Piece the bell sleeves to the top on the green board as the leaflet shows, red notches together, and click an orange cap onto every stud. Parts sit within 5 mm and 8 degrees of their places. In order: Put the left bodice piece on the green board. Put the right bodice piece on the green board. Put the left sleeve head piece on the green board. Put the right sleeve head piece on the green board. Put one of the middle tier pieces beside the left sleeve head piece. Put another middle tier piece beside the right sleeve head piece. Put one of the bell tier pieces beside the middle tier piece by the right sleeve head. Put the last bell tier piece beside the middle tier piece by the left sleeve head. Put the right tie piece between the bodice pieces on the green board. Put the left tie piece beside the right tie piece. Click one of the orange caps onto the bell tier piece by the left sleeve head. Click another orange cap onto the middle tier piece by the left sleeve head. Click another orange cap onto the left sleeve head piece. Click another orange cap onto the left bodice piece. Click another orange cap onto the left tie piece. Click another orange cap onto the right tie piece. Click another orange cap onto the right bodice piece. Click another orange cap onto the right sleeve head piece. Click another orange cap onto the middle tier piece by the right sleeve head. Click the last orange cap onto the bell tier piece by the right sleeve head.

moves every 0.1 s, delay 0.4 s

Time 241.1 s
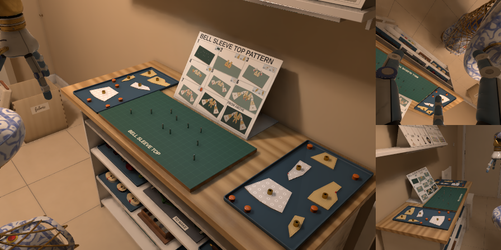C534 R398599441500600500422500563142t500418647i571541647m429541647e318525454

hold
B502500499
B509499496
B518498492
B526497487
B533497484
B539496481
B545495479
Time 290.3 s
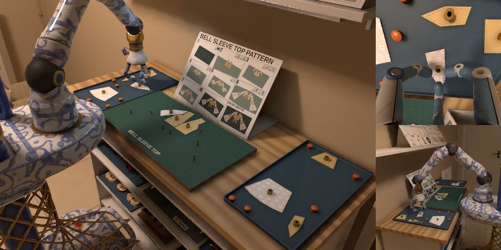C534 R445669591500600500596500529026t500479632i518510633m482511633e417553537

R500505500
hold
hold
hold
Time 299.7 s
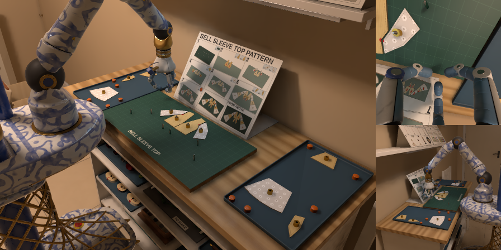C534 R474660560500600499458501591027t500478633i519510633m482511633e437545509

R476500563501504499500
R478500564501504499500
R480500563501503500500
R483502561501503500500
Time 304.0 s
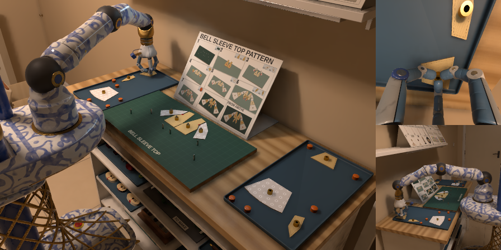C534 R453673625500600500469500595009t500487632i510506632m489506632e428587551

R507485454500490501500
R508494440499487501500
R509499432499485501500
R509500430499484500500
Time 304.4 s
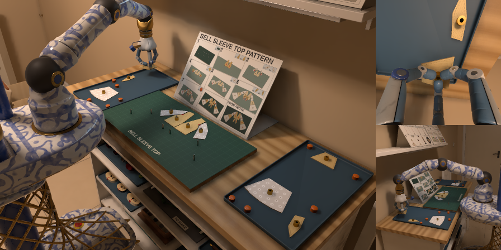C534 R453663621501600500467500594009t500487632i510506632m489506632e428579548

R509500429499484500500
R509500428499484501500
R509500428499484501500
R509500430498485501500
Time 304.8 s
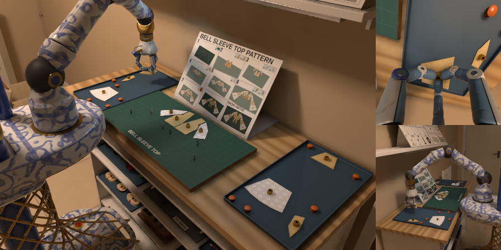C534 R457660594501600501447499585009t500487632i510506632m489506632e433554528

R509500430498485501500
R509500428499484501500
R509500430499484500500
R508502435499485500500i493494495m508495495
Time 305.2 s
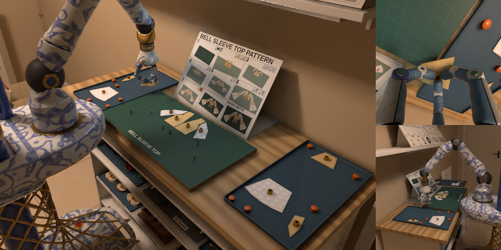C534 R460660564500600501429499571009t500487632i510506632m489506632e433542510

R506506447498488501500
R504509463499492501500
R503509481499496500500
R501506493
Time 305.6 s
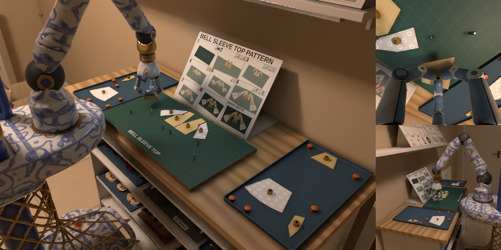C534 R463660536501600501415500553009t500487632i511506632m489506632e431535493

R501503499
hold
hold
hold
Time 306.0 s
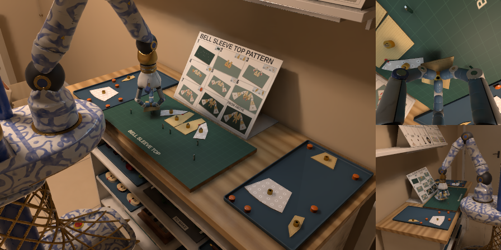C534 R464664525500600501412500547009t500487632i511506632m489506632e431535489

R499500500500499500500
R498501499
R498502499500499500500
R499503500
R500504500
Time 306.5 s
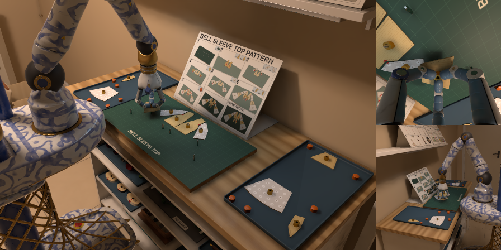C534 R465664525500600500412500547009t500487632i511506632m489506632e432535489

R500505500
R500506500
R500507500
R500509500
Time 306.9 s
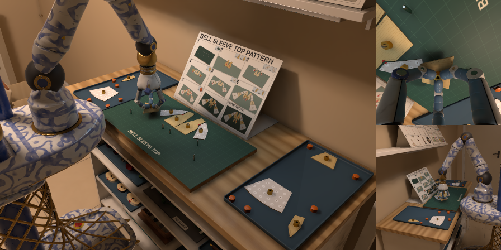C534 R464665525500600500411500546009t500487632i511506632m489506632e433536490

R500510500
R500509500
R500507500
hold
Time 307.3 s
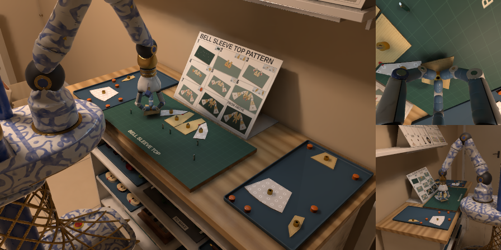C534 R464668525500600500411500546009t500487632i511506632m489506632e435537491

hold
Rt500504498i494496496m505496497
Rt500501499i498499499m502499499
Rt500499500i501500500m499500500
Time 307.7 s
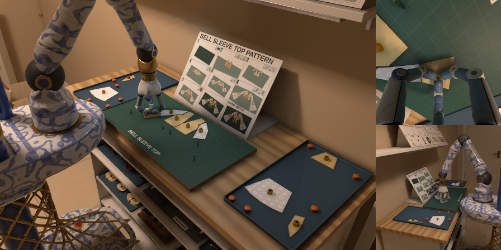C534 R464671525500600500411500546009t500487632i511506632m489506632e437539492

Rt500499500i501501500m499501500
Rt500498500i502501500m498501500
R500500500t500498500i502501500m498501500
Rt500494500i506503500m494503500
Ri506504500m494504500
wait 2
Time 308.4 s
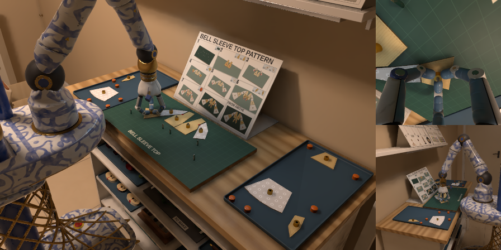C534 R464671525500600500411500546013t500484632i512507632m488507632e437539492

R500499500
R500494500
R500488500
R499479500
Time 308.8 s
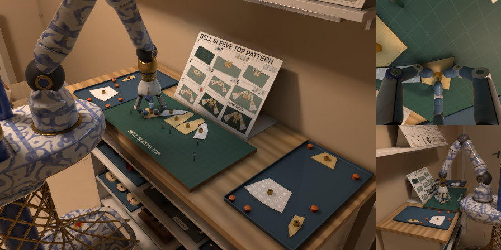C534 R464671525500600500411500546025t500479632i518510632m482510632e437539492

R500472499
R500475499
R500482500
R500491501
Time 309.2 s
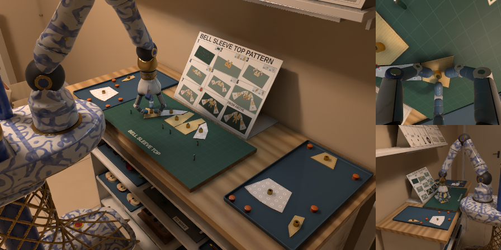C534 R464669525500600500411500546027t500478632i519511632m481511632e435538491

hold
R500500500
hold
hold
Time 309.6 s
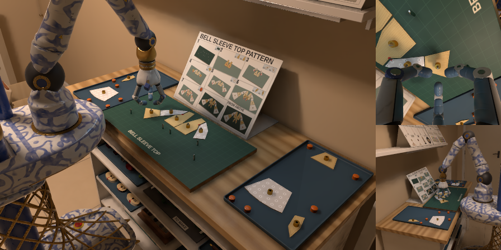C534 R464659525500600500411500546027t500478632i519511632m481511632e428533487

B500499500
B500495500
B500489500
B500482500
B500476500
B500471500
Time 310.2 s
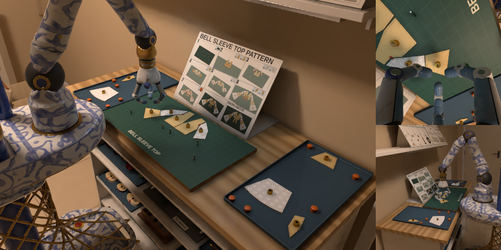C534 R464659525500600500411500546027t500478632i519511632m481511632e428533487

B500465500
B500460500
B500454500
B500450500
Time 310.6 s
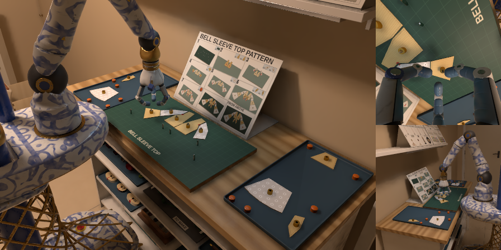C534 R468659520500600500411500546027t500478632i519511632m481511632e432533482

B499446500
B499444500
B500441500
B500439500
